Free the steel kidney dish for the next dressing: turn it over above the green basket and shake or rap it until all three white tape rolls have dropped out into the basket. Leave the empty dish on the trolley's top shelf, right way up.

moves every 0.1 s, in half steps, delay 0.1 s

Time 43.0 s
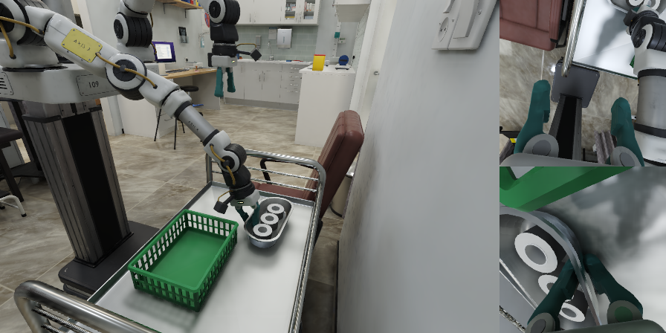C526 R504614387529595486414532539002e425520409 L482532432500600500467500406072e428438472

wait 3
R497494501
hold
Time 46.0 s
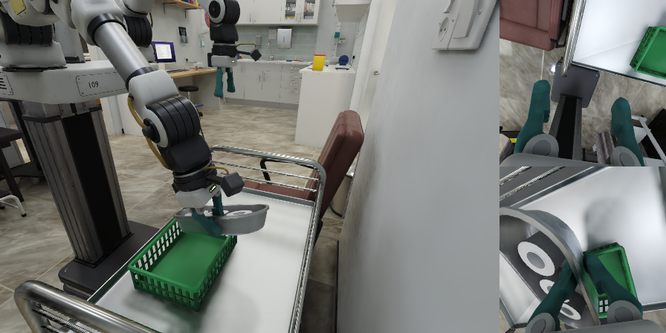C526 R486575335530595494465505407002e418478375 L481532432500600500467500406072e428438472

R480474480469464508500
R485478488479476505500
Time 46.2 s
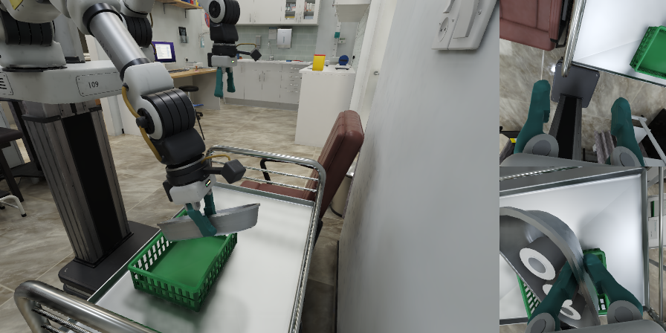C526 R484572332530595488478494403002e417475375 L481532432500600500467500406072e428438472

R489482494486486503500
R492488497492492504500
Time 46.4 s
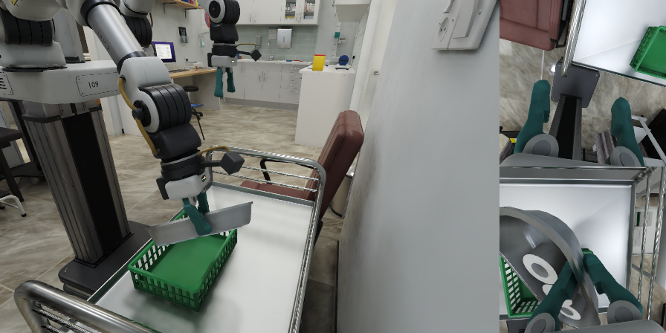C526 R482570330529594481492483402002e417472376 L481532432500600500467500406072e428438472

hold
hold
